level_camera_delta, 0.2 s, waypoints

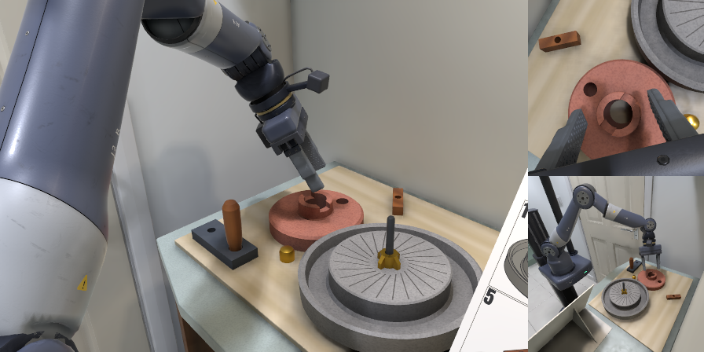R 58 368 728, 45 89 -7, -14 -1 -99, 67. Base. Camera 486, -3 45 89, 100 7 0

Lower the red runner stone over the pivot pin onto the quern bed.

R497511506501490499511
